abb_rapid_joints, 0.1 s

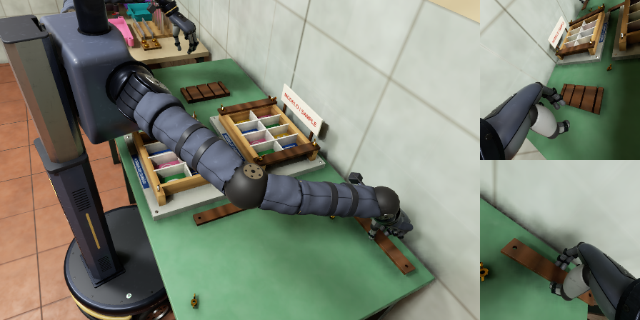R joints 50 79 -56 52 104 -47 -26, 500 -720 51, 0 0 -100, 98 -19 0, 31, tips 15 21 124, 24 68 126, 6 68 125, -10 42 56, -22 42 51. L joints 83 77 -76 117 102 -61 -18, 462 270 171, 0 0 -100, -57 82 0, 30, tips 15 -24 124, 24 -70 125, 6 -69 125, -10 -40 66, -22 -39 60. Torso joints 655. Base. Camera -187 -884 801, 48 55 -68, 80 -60 9
T_ROB_R: MoveAbsJ [50.3,79.3,-56.5,51.6,103.7,-46.9,-25.9], vmax, fine, tool0;
T_ROB_R: g_MoveTo 31.4;
T_ROB_R: Set_thumb [15.1,21.4,124.1];
T_ROB_R: Set_index [23.7,67.8,125.5];
T_ROB_R: Set_middle [6.4,67.9,125.0];
T_ROB_R: Set_ring [-10.2,42.3,56.0];
T_ROB_R: Set_little [-21.8,41.6,50.7];
T_ROB_L: MoveAbsJ [82.7,77.5,-75.8,116.8,102.2,-61.5,-17.9], vmax, fine, tool0;
T_ROB_L: g_MoveTo 30.2;
T_ROB_L: Set_thumb [15.0,-24.2,124.4];
T_ROB_L: Set_index [24.1,-69.5,125.4];
T_ROB_L: Set_middle [6.5,-69.3,125.3];
T_ROB_L: Set_ring [-9.6,-40.4,65.6];
T_ROB_L: Set_little [-21.5,-39.4,59.5];
Set_torso [655.4];
Set_base [0.0,0.0,0.0];

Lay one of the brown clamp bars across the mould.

T_ROB_R: MoveAbsJ [49.7,80.3,-56.5,52.7,104.4,-46.4,-25.8], vmax, fine, tool0;
T_ROB_R: g_MoveTo 16.8;
T_ROB_R: Set_thumb [16.0,34.7,121.3];
T_ROB_R: Set_index [22.8,61.3,123.4];
T_ROB_R: Set_middle [6.1,61.3,123.0];
T_ROB_R: Set_ring [-10.4,42.6,56.0];
T_ROB_R: Set_little [-21.2,40.7,51.2];
T_ROB_L: MoveAbsJ [82.8,78.1,-75.6,117.6,102.3,-61.4,-17.7], vmax, fine, tool0;
T_ROB_L: Set_thumb [15.2,-24.0,124.4];
T_ROB_L: Set_index [24.1,-69.6,125.4];
T_ROB_L: Set_middle [6.4,-68.9,125.3];
T_ROB_L: Set_little [-21.3,-39.4,59.6];
Set_base [-25.1,0.0,0.0];
